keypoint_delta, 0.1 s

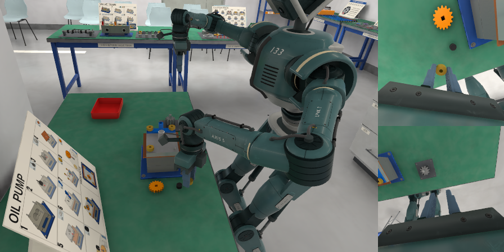R -27 378 1114, 0 100 0, -14 0 99, 26. L 25 560 593, 0 100 0, 48 0 88, 24. Base. Camera 638, 2 52 85, 100 -4 0

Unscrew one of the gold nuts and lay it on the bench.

R500501500 L506539487491500475507500522 B500500500
